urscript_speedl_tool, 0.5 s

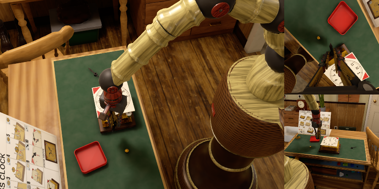R -80 1082 611, 1 100 1, -93 0 36, 15. Base. Camera 1220, 2 82 57, 100 -3 0

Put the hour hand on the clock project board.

speedl(in_tool([0.041, -0.020, 0.173, 0.00, 0.00, 0.00]), a=5)
rq_move(234)
set_base([0.000, 0.000, 0.000])
